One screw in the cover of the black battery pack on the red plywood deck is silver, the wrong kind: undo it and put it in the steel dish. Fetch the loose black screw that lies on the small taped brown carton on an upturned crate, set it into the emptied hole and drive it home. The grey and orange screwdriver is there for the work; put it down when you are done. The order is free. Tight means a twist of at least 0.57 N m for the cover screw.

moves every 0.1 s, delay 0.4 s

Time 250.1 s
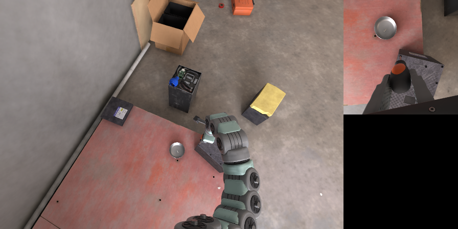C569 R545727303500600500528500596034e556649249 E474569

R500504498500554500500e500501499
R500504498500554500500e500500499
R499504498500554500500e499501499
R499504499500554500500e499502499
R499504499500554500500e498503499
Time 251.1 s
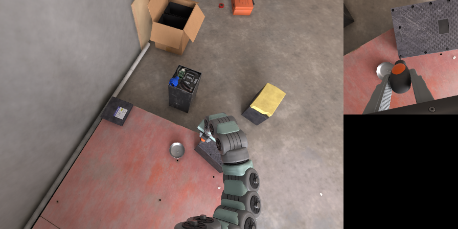C569 R544728302500600500571500429034e556650249 E474569

R500504499500554501500e501500500
R500504499500554500500e500500500
R500504499500550500500
R500504499500532500500
R500504499500513500500
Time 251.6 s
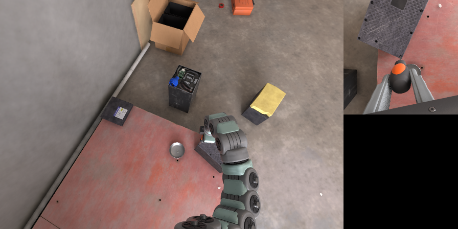C569 R544728303500600500480500402034e556650249 E474569

hold
hold
hold
hold
hold
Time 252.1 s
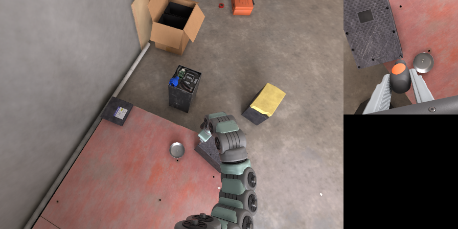C569 R544728303500600500429500429034e555651250 E474569

R500499498501493500500
R500496497501484500500
R500496498500469501500
R500497500500456500500
R500498501500450500500
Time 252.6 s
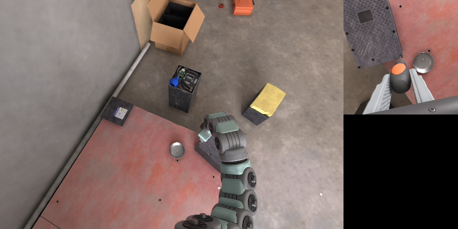C569 R544728303500600500430500429034e555651250 E474569

R500500499499449500500
R501500499500448500500
R500499499500448500500e500500499
R500499499500448500500
R500500500500448500500e499502499
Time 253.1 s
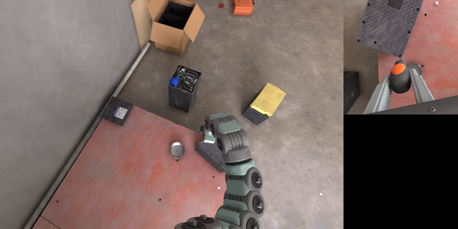C569 R544726302500600500493500400034e557647249 E474569

R502500500500448499500
R501500500500448500500e501500500
R501500500500448500500e500502499
R501499500500448500500
R501500500500448499500e499501500
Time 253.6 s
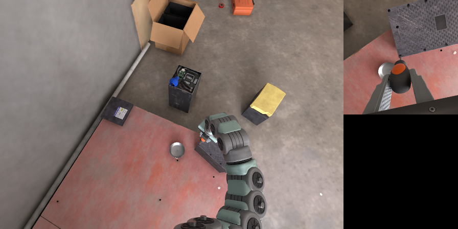C569 R544727302500600500578500438034e558646249 E474569

R501500501500448499500
R500500501500448500500e499501500
R501499501500448500500
R501499501500448500500e499502499
R501500501500448499500
